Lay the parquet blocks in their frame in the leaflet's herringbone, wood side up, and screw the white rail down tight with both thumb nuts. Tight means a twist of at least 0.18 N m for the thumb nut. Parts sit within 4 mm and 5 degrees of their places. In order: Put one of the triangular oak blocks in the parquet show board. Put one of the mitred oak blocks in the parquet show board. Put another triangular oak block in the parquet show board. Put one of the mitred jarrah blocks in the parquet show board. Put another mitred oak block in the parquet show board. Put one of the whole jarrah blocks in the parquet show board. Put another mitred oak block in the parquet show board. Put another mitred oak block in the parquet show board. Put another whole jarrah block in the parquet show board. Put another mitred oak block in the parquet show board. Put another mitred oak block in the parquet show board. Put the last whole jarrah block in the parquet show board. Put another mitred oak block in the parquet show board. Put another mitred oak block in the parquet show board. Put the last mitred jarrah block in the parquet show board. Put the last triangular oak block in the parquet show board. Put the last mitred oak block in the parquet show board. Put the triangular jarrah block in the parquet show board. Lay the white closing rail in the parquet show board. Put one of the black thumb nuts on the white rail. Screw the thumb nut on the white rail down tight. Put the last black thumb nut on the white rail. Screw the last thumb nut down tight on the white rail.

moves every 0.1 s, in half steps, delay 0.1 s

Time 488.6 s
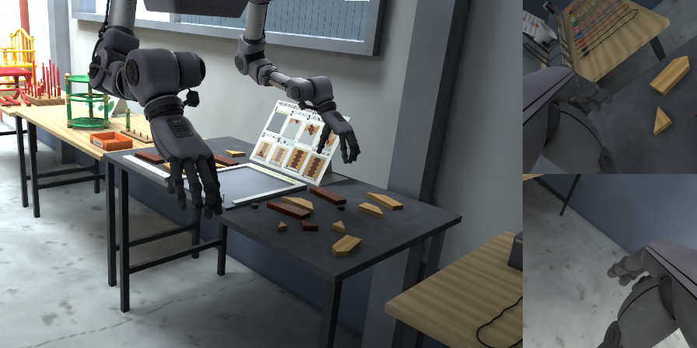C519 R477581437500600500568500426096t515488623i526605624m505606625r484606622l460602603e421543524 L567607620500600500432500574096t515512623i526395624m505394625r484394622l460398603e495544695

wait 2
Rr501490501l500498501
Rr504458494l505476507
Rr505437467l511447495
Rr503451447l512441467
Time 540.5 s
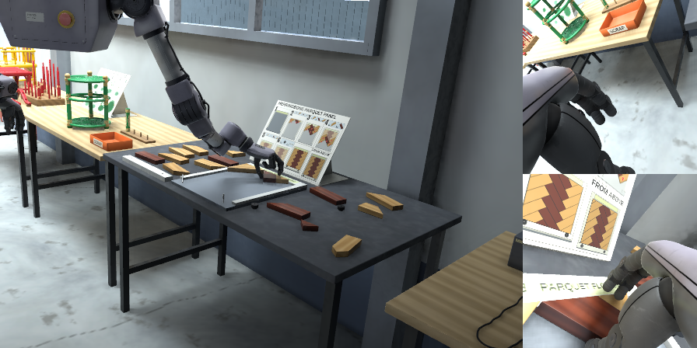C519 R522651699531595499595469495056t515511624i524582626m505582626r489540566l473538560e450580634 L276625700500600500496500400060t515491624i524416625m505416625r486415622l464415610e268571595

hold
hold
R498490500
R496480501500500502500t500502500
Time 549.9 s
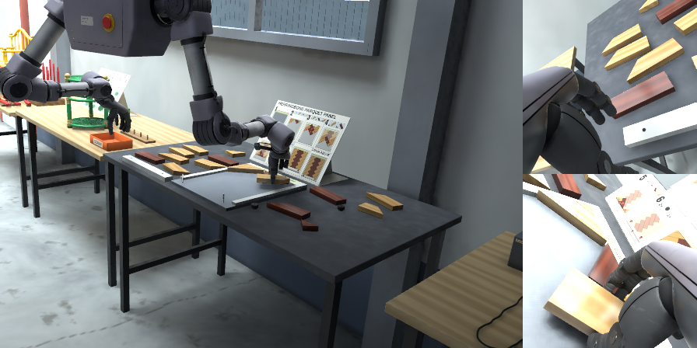C519 R524650678500600507504493600044t515517624i523576625m505576625r488542556l472539551e472586593 L368625726500600500447500415060t515491624i524416625m505416625r486415622l464415610e309572638

R500518498t500499500i500501500m500501500r500499500l500499500
R502508498r500499500l500499500
Ri500501500m500501500
R500498500504500499500t500499500i500501500m500501500
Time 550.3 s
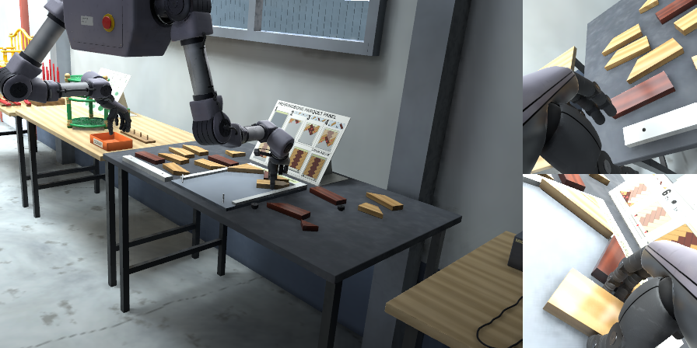C519 R524653678500600507504493600048t515515624i523578625m505578625r488542556l473539551e472586593 L368625726500600500447500415060t515491624i524416625m505416625r486415622l464415610e309572638

R500494498508500499500t500498500i500503500m500503500
R499472494514500498500t500496500i500504500m500504500
R493454495520500499500i500503500r500499502l500500502
R465464513528500498500t500498500r500499505l500499504
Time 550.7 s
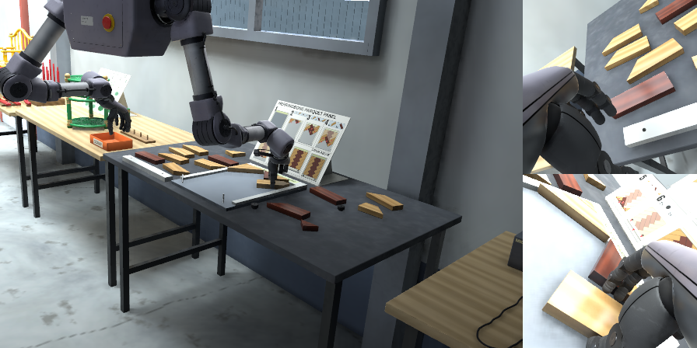C519 R524649678501599515504485599054t515512624i524581625m505581625r488542556l473539551e472586587 L368625726500600500447500415060t515491624i524416625m505416625r486415622l464415610e309571638

R432486535530500500500r500500507l500499505
R414500552518500502500r500499506l500499505
R422506553t500501500r500499505l500500504
R458518534502500500500
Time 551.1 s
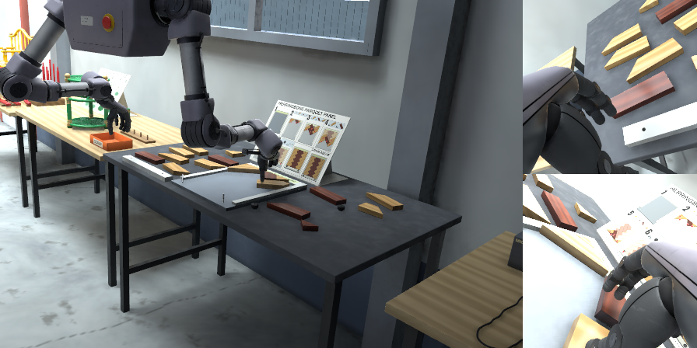C519 R510646686501595530503470595056t515511624i524582625m505582625r489540563l473538557e459588589 L368625726500600500447500415060t515491624i524416625m505416625r486415622l464415610e309572638

R494532513r500500502l500500501
R515524504
R519510510
R522502515
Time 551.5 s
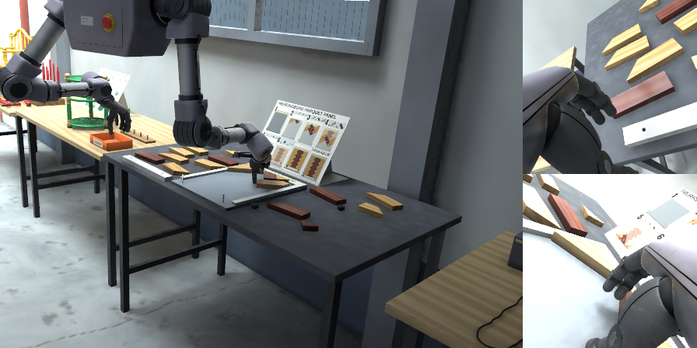C519 R508651690501595531503469595055t515512624i524582625m505582625r489540566l473538559e459588593 L368625726500600500447500415060t515491624i524416625m505416625r486415622l464415610e309572638

R524502517
R524500515
R520498514
R515500510
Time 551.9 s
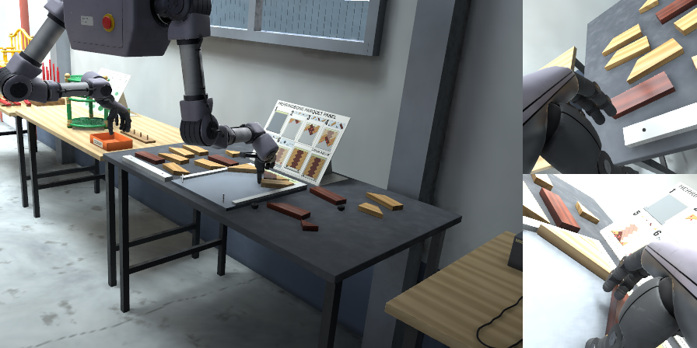C519 R513651693501595531504469595055t515512625i524582625m505582625r489540566l473538559e464588597 L368625726500600500447500415060t515491624i524416625m505416625r486415622l464415610e309572638

R511500509
Rt500499500
hold
hold
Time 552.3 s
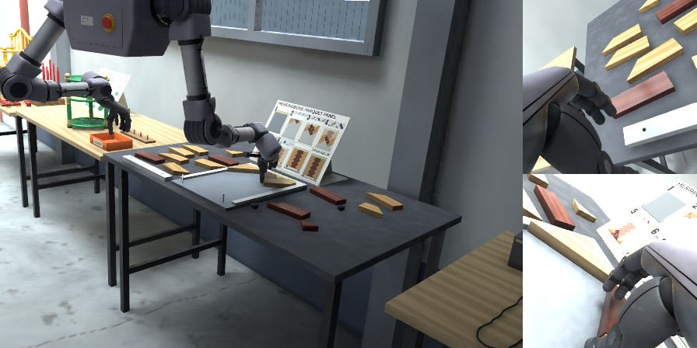C519 R514651695501595531504469595055t516512625i524582625m505582625r489540566l473538559e465588598 L368625726500600500447500415060t515491624i524416625m505416625r486415622l464415610e309571638

R502500500t498499500 Li500499500m500499500
Lt500505501i501494501m500496501r501507499l500502500
Lt500513501i501486501m500489501r502527489l504518499
Lt500518499i501485500m500483500r503542465l508539486
Lt500515498i501487498m500483499r502534451l508543461
Rt497499499 Ll504525453
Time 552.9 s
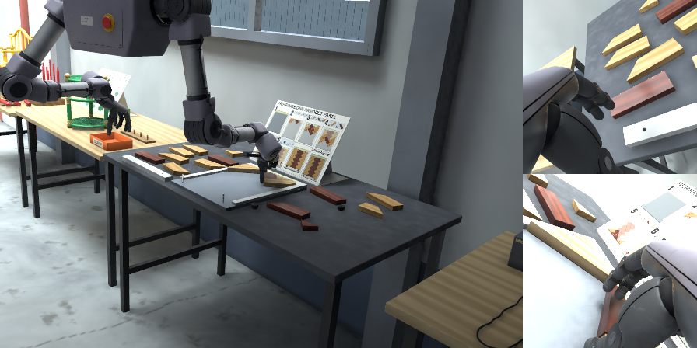C519 R514651695501595531504469595055t516512625i524582625m505582625r489540566l473538559e465588598 L368625726500600500447500415091t515507624i525399626m505401626r489454596l471448601e309572638

Ll501506469
Lr500500494l500500490
Rt497499500 Lr500499496l500499497
R502494500 L514506512500502500500t500492501i500503501m500504500
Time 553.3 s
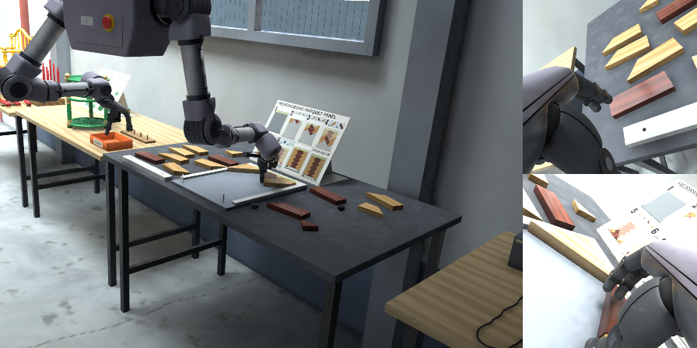C519 R514651695501595531504469595055t516512624i524582625m505582625r489540566l473538559e465588598 L368625726500600500447500415096t515512623i526395625m505394625r489461568l473464561e309572638

R500486502 L538516531502508498500t500489501i499507501m500507500
R499470504494498501500 L566530554504514497500t500488501i499510501m500510500
R495450505484498500500 L584544572506516497500t500489500i499510500m500510500
R493444491480504501500 L587552577505516495500t500489500i499509499m500510500
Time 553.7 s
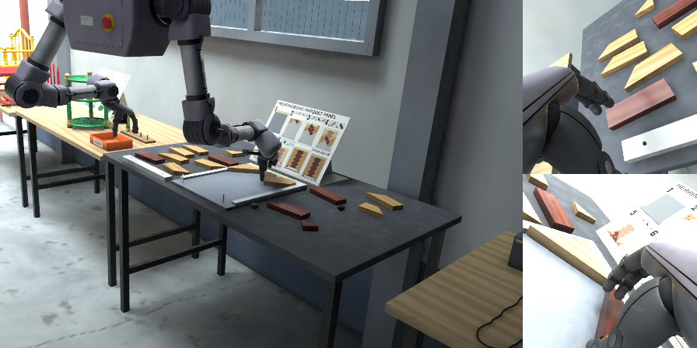C519 R514647695501596528503472596056t514511624i524582625m505582625r489540566l473538559e463588599 L377630734501600502441502419081t515500624i525405626m505403625r489460566l473462560e326582645

R491454465484512502500t501500500 L578554570505516495500t500495500i499509499m500510500
R489464431488518502500 L557546551506512497500t500495500i500504500m500505500
R490460407490524501500t502500500 L538534531504508497500i500504500m500505500
R490458394488528502500 L520522517t500495500m500502500r500500499
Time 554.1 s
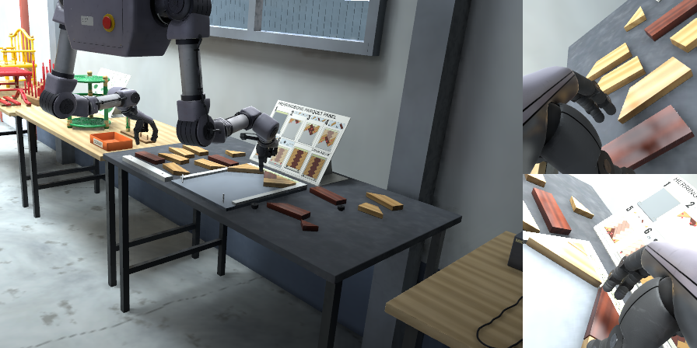C519 R512636684503599517513483598056t514511624i524582625m505582625r489540566l473538559e457588588 L393640747504600505433506426062t515491624i524414625m505413625r489460566l473462560e341588656

R488462393488528504500 L507508507t501484499i499509500m500507499r500500497l500500498
R489466388488530504500 Lt500501500i500501500m500502500r500500499l500500499
R489470386488530504500 L500500498t500505500r500500501l500500501
R490476390489530506500 Ll500500501
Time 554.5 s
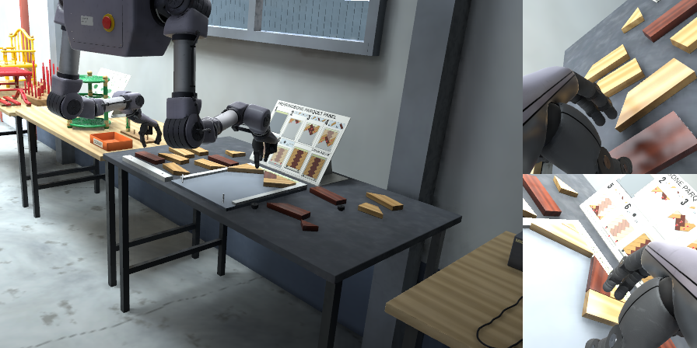C519 R510628661503600508535491593056t515511624i524582625m505582625r489540566l473538559e453582566 L395642749505600505432507427051t515484624i524419625m505418625r489460565l473462558e342588656

R491484402491526505500
R494490422493520505500
R495494444494514503500
R496498468496508503500
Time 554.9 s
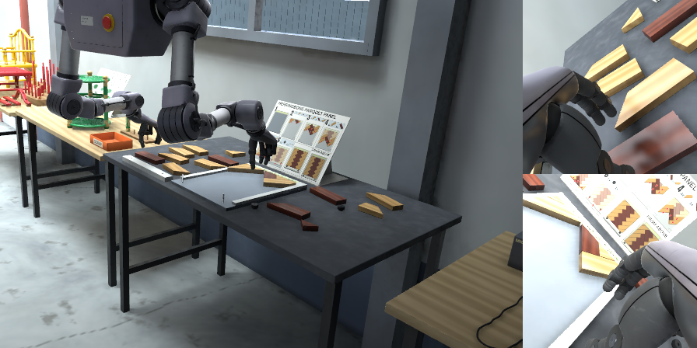C519 R508625641501600501551499586056t515511624i524582625m505582625r489540566l473538559e455572548 L395642749505600505432507427057t515489624i524417625m505417625r489460566l473462559e342588656

R498500488498504500500
R500500498498502500500
hold
hold
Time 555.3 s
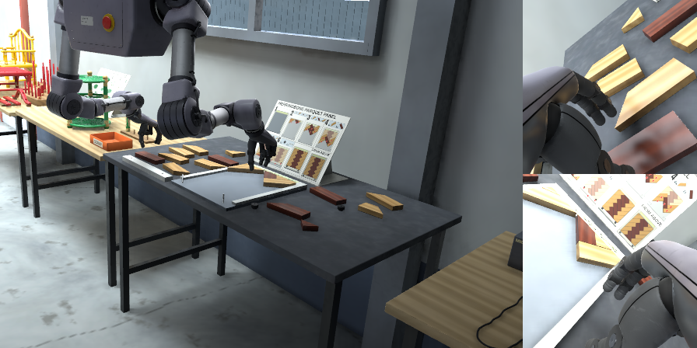C519 R508624638500600500553500585056t515511624i524582625m505582625r489540566l473538559e455571547 L395642749505600505432507427057t515489624i524417625m505417625r489460566l473462559e342588656

L500524500500502500500
L500546500
L500550502
L500540502
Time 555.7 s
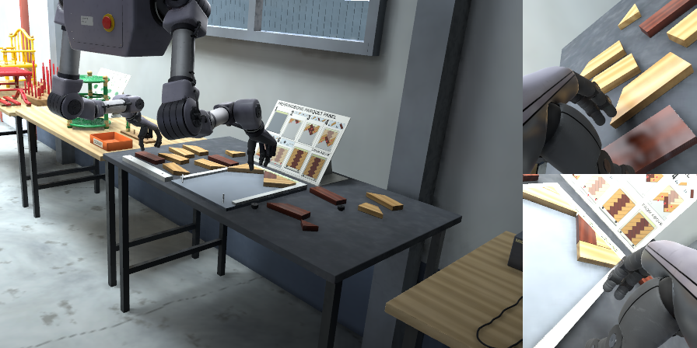C519 R508624638500600500553500585056t515511624i524582625m505582625r489540566l473538559e455571547 L395648749505600505432507427057t515489624i524417625m505417625r489460566l473462559e344588657

L500532500
L500526498t500497500i500502500m500502500
L500520500t500496500m500501500
L500514502t500491499i500504500m500504499r500500498l500500499
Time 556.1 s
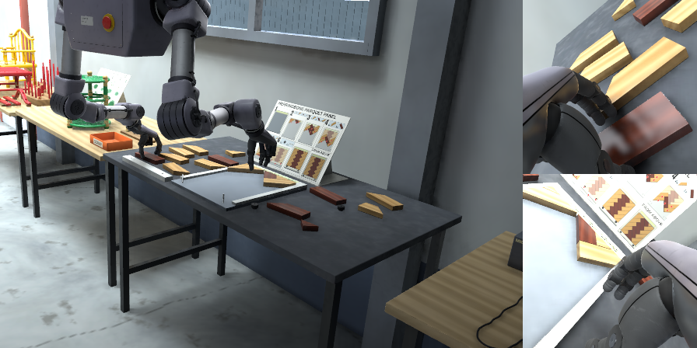C519 R508624638500600500553500585056t515511624i524582625m505582625r489540566l473538559e455571547 L395655749505600505432507427055t515488624i524418625m505418625r489460566l473462559e345588658

Lt500498500m500503500r500499500l500500501
Lt500501500i500505500m500505500r500500501l500500501
Li500505500r500500501
Li500505500m500499500
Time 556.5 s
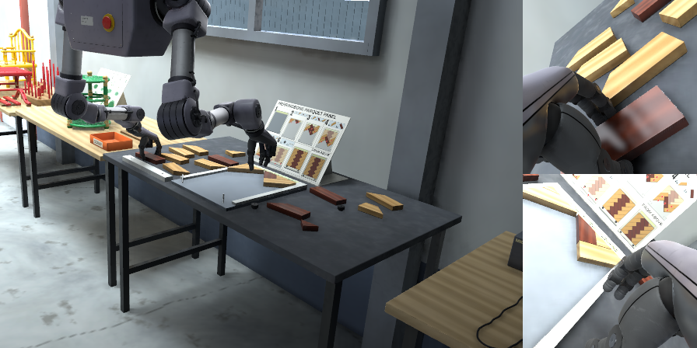C519 R508624639500600500553500585056t515511624i524582625m505582625r489540566l473538559e455571547 L395656749505600505432507427048t515486624i523422625m505422625r489460566l473462560e345588658

L498500498t500493500i500501500m500501500r500500499l500500499
Lt501484499i500503500m500505499r500500497l500500497
Lt501479497i499507499m500509498
Lt501482497i499509499r500500497l500500497
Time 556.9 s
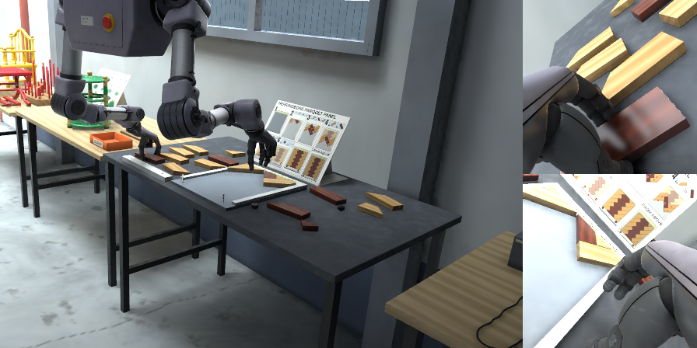C519 R508624638500600500553500585056t515511624i524582625m505582625r489540566l473538559e455571547 L394656749505600505432507427045t515483625i523423626m505423625r489460564l473462558e345588658

L500490502t501481496i499512498m500511498r500500497
L500478502r500500497l500500498
L500460500r500500497l500500498
L499450496500502500500i499510498r500499497l500500498
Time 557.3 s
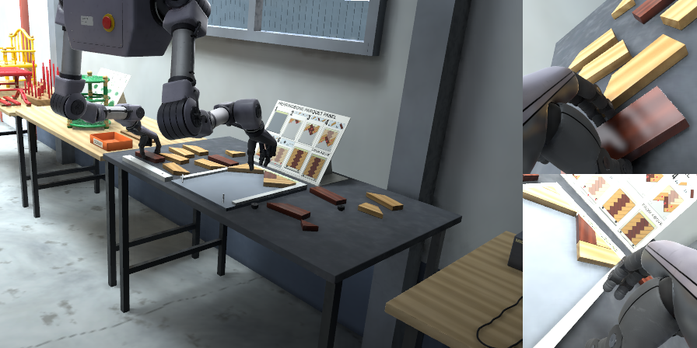C519 R508624638500600500553500585056t515511624i524582625m505582625r489540566l473538559e455571547 L394653749505600505432507427044t515483624i523424625m505424625r489460560l473462555e344588657

L493456475500508500500
L487468449500514500500t502480496r500499498l500499498
L480474422498522500500
L476476408500528500500
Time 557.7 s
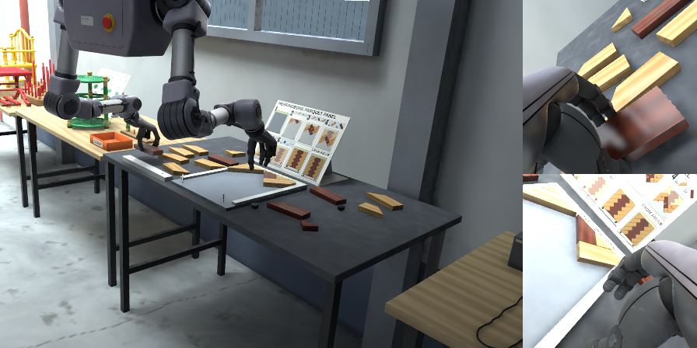C519 R508624639500600500553500585056t515511624i524582625m505582625r489540566l473538559e455571547 L393644742505600505427507432044t515483624i523424625m505424625r488459557l473462553e337586649

L474482411500528500500r500499499l500499499
L477490418498524500500
L484496442498518498500
L491498461500512498500
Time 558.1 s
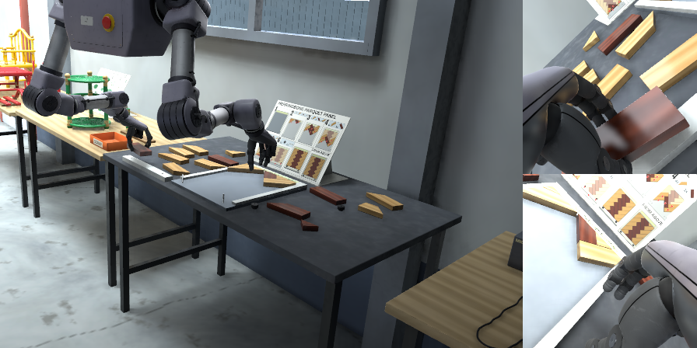C519 R508624638500600500553500585056t515511624i524582625m505582625r489540566l473538559e455571547 L387641723505600504415507447044t515483624i523424625m505424625r488458556l472461552e327581638

L496498482
L499500494
hold
hold
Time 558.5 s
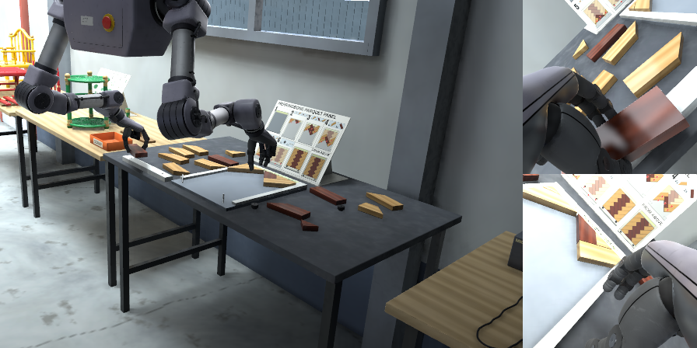C519 R508624638500600500553500585056t515511624i524582625m505582625r489540566l473538559e455571547 L387641720506600504413507450044t515483624i523424625m505424625r488457556l472461552e326580637

hold
hold
B501499499
B505494497
B512486494
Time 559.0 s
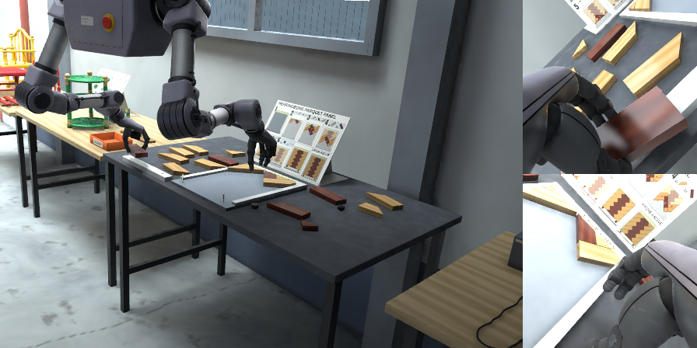C519 R508625638500600500554500584056t515511624i524582625m505582625r489540566l473538559e456571547 L387641720506600504413507451044t515483624i523424625m505424625r488457556l472461552e327580637

B519478491
B524472488
B528466485
B533460482
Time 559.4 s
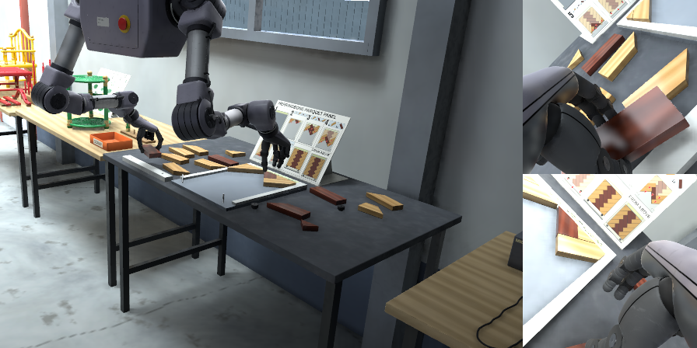C519 R524625636500600500557500583056t515511624i524582625m505582625r489540566l473538559e468571547 L406641722506600504412507454044t515483624i523424625m505424625r488458556l472461552e342580642

L504500499 B538456480
B541452478
B542449477
B544447477
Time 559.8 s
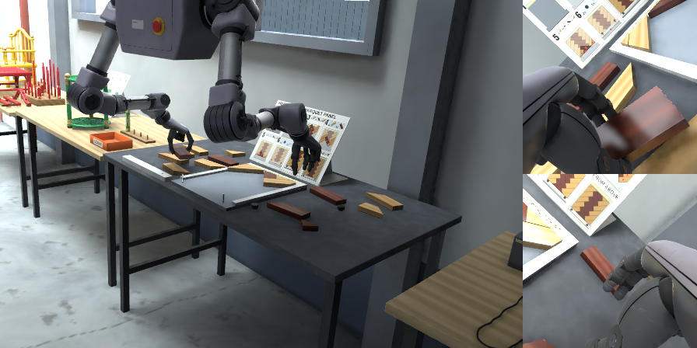C519 R551624632500600500562500579056t515511624i524582625m505582625r489540566l473538559e489571546 L439641725507600503409507459044t515483624i523424625m505424625r488457556l472461552e370580649

Lt503480496l500499499 B545446476
B544447476
B543449477
B542450478
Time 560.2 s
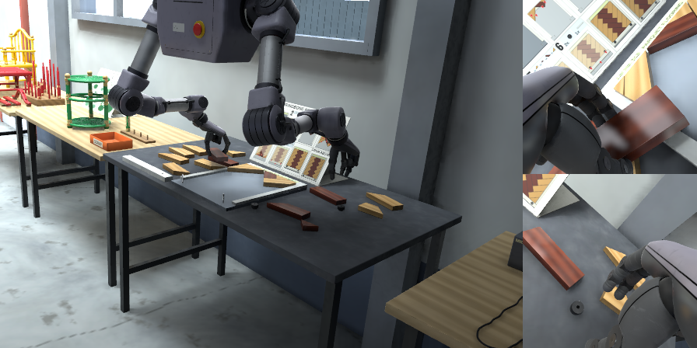C519 R581625624500600500567500574056t515511624i524582625m505582625r489540566l473538559e514571544 L476641725507600503406507466044t516483624i523424625m505424625r488457556l472460551e402580654

B538454480
B535458481
B531463483
B525470486
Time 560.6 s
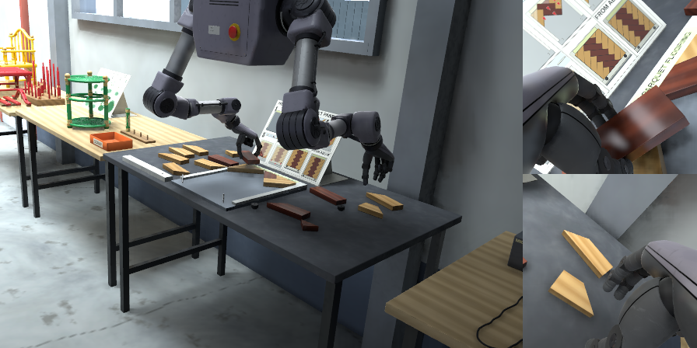C519 R606624617500600500571500570056t515511624i524582625m505582625r489540566l473538559e533571540 L506641724507600502404507471044t516483624i523424625m505424625r488457556l472460551e427580657

B520477489
B514484493
B509490496
hold
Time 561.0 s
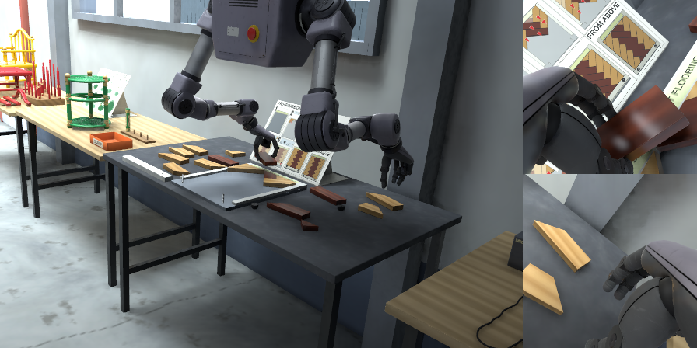C519 R615624613500600500573500568056t515511624i524582625m505582625r489540566l473538559e541571538 L519641722507600502404507474044t516483624i523424625m505424625r488457556l472460551e438580658

hold
hold
hold
R502500500
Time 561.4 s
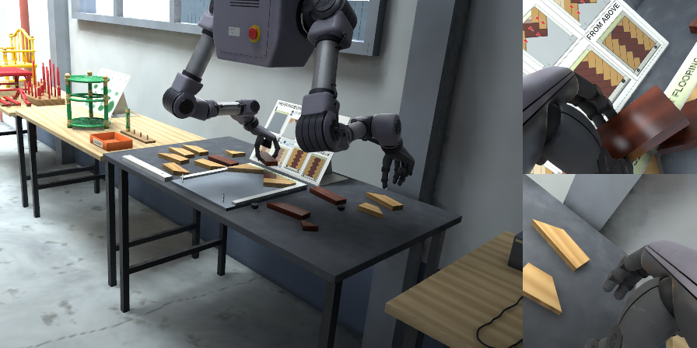C519 R615624613500600500573500568056t515511624i524582625m505582625r489540566l473538559e541571538 L518641722507600502404507474044t516483624i523424625m505424625r488457556l472460551e438580658

hold
hold
L487496478500508500500
L473492451500516500500t500480496
L458494427500524500500
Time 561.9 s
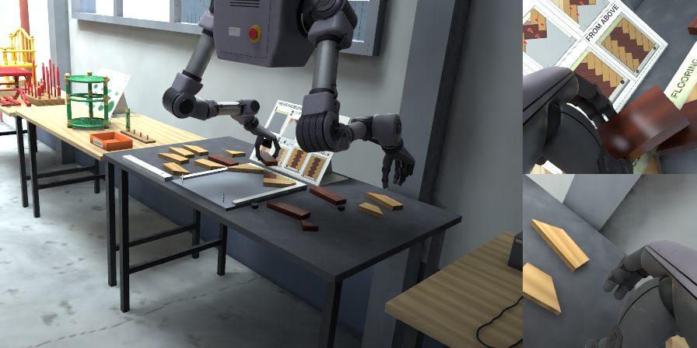C519 R615624614500600500573500568056t515511624i524582625m505582625r489540566l473538559e541571538 L517640719507600502403507478044t516483624i523424625m505424625r488457556l472460551e435578655

L452498413500528500500
L455502417498528500500
L462508426498524500500
L473510449498518500500
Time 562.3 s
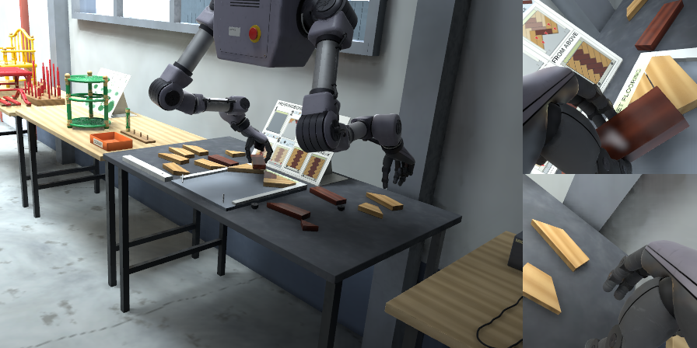C519 R615624613500600500573500568056t515511624i524582625m505582625r489540566l473538559e541571538 L507640702507600501400507497044t514483624i523424625m505424625r488457556l472460551e426570646

L484508468498512500500
L490504485
hold
hold
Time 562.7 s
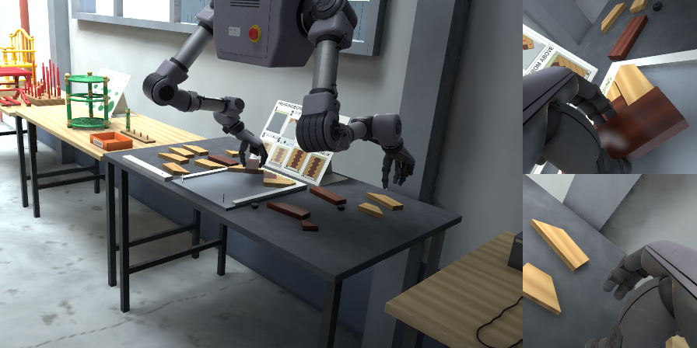C519 R615624613500600500573500568056t515511624i524582625m505582625r489540566l473538559e541571538 L504642696507600500400507504044t514483624i523424625m505424625r488457556l472460551e424568645

Lt503480496m500510497
L500502500
L500522500
L500542500
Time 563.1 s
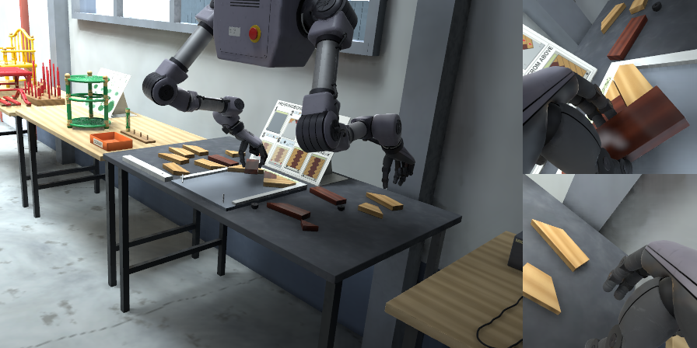C519 R615624613500600500573500568056t515511624i524582625m505582625r489540566l473538559e541571538 L504642696507600500400507504044t516483624i523424625m505424625r488457556l472460551e425568645

L500544500
L500536500t501485497i500507499m500507498
L498526502t500495500i500502500m500502500
L498518502t500501500i500499500m500499500
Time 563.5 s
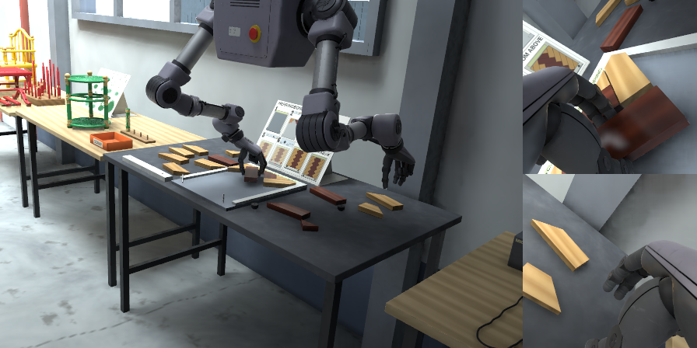C519 R615624613500600500573500568056t515511624i524582625m505582625r489540566l473538559e541571538 L504651696507600499400507504045t516484624i523424625m505424625r488457556l472460551e428571646

hold
L500500500499500496500i500499500m500499500
L498496500500502484500t500501500i500499500m500499500
L494492501500502470500t500502500i500497500m500497500
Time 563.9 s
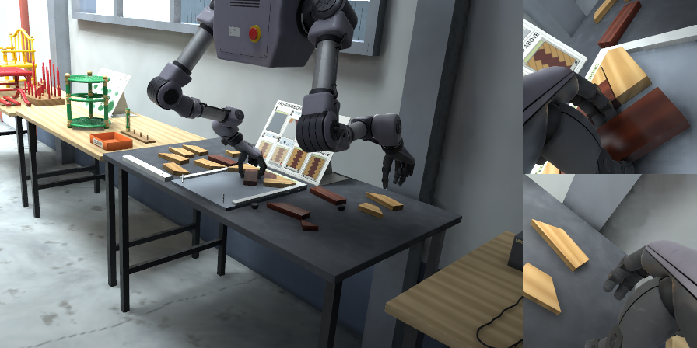C519 R615624613500600500573500568056t515511624i524582625m505582625r489540566l473538559e541571538 L504653696509600499401509504049t515486625i523422625m505422625r488457556l472460551e425570648

L492490501500500468500t500504500i500496500m500496500r500501503l500501502
L496492503498498472500t500503500r500501505l500501504
L510496501498500482500t500501500r500501505l500501504
L520498501r500501505l500501505
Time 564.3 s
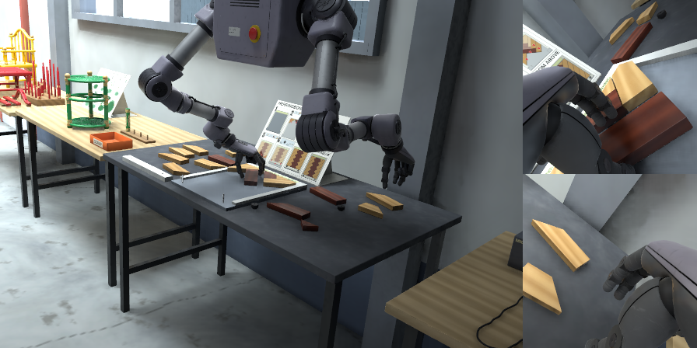C519 R615625613500600500573500568056t515511624i524582625m505582625r489540566l473538559e541571538 L504651696529596499404529504056t515489625i524418625m505418625r488459560l472461554e417566656

L528500500r500501505l500501504
L526500501l500501504
L518500502
L510500501
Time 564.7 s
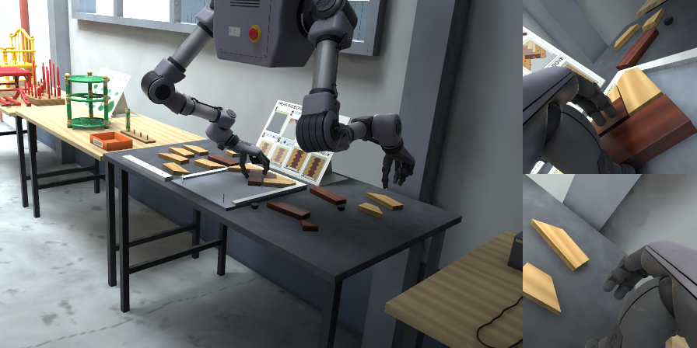C519 R615624613500600500573500568056t515511624i524582625m505582625r489540566l473538559e541571538 L509651697531595499405531505056t515489625i524418625m505418625r489460566l473462559e422569654

hold
Lt499499500
hold
Lt499498500
hold
L498492500
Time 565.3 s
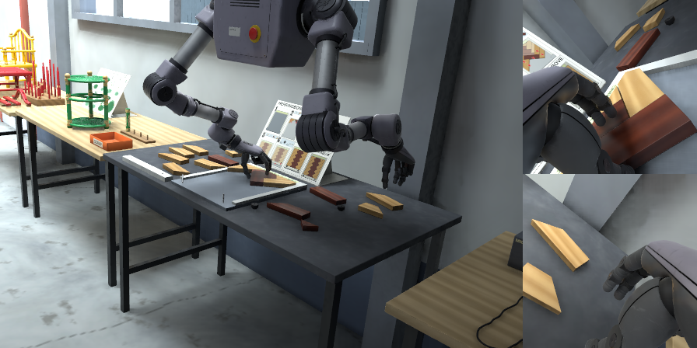C519 R615624613500600500573500568056t515511624i524582625m505582625r489540566l473538559e541571538 L510651697531595498405531504056t515489625i524418625m505418625r489460566l473462560e422569654

L496480501
L496460501501500510500t500498499
L494446503501496520500t501501500i500499500m500499500
L480458517500474518500
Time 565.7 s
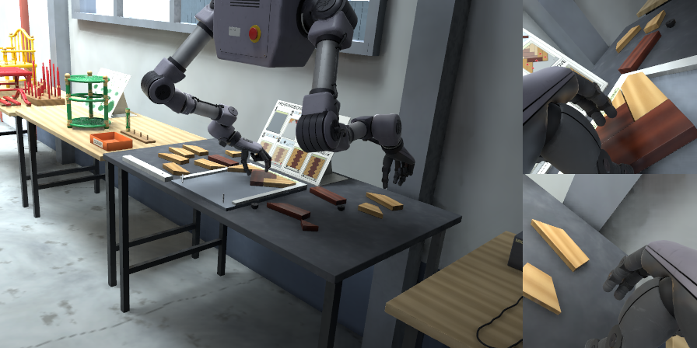C519 R615625613500600500573500568056t515511624i524582625m505582625r489540566l473538559e541571538 L509645697526596499404526504054t514487624i524418625m505418625r489460566l473462560e421567651

L462478533499450510500m500499500
L447490545499432504500
L440490552500422502500
L448492549502426502500
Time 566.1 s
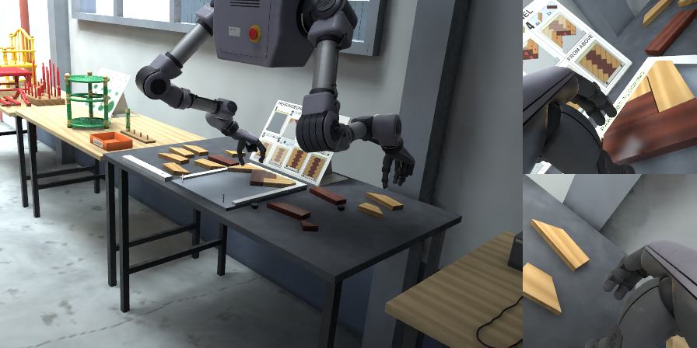C519 R615625613500600500573500568056t515511624i524582625m505582625r489540566l473538559e541571538 L500640705518598505408519466057t515489625i524417625m505417625r489460566l473462560e417561642

L459494538502440502500
L466496533500450502500
L466496533500452502500
L464496533501452504500
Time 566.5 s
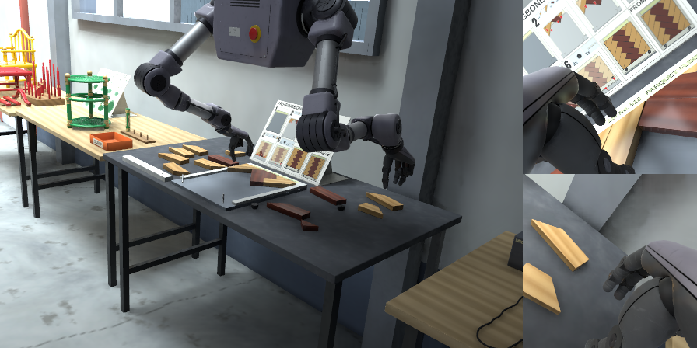C519 R615624613500600500573500568056t515511624i524582625m505582625r489540566l473538559e541571538 L491638714513598511430517431057t515489625i524417625m505417625r489460566l473462560e419560637

L464498533500450502500
L464498535500448500500
L465498537500446502500
L454498548500432502500
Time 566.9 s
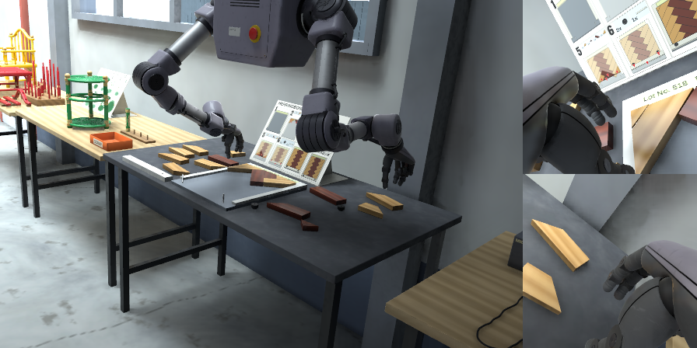C519 R615625613500600500573500568056t515511624i524582625m505582625r489540566l473538559e541571538 L482637721507599514460516410057t515489625i524417625m505417625r489460566l473462560e418560640

L439496560498414500500
L428498568496404501500
L427500572496400503500
L430502570496402503500
